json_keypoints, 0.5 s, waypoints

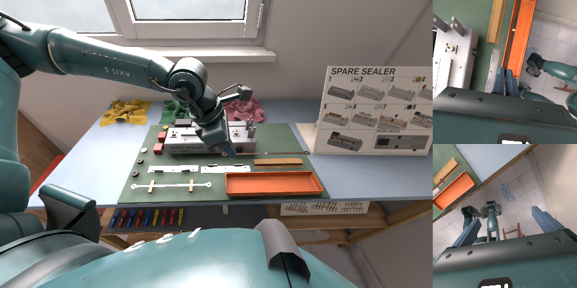R 337 -341 306, 0 1 -100, 0 -100 -1, 110. L 381 72 136, 14 -40 -90, -94 -33 -1, 5. Base. Head 18 45. Camera 107 25 439, 67 22 -71, 31 -95 0
{"right": {"points": [336.5, -341.5, 425.7, 336.5, -275.8, 306.1, 336.6, -405.8, 305.3]}, "left": {"points": [364.0, 120.1, 244.5, 369.5, 67.9, 135.9, 393.1, 76.1, 136.0]}, "base": [0.0, 0.0, 0.000], "head": [0.313, 0.784]}

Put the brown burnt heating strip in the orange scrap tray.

{"right": {"points": [336.9, -341.8, 425.2, 336.8, -276.0, 305.6, 336.8, -406.0, 304.8]}, "left": {"points": [347.8, 76.4, 151.9, 355.7, 24.4, 43.5, 374.6, 31.0, 43.6]}, "base": [-0.1, 0.1, 0.000], "head": [0.312, 0.783]}
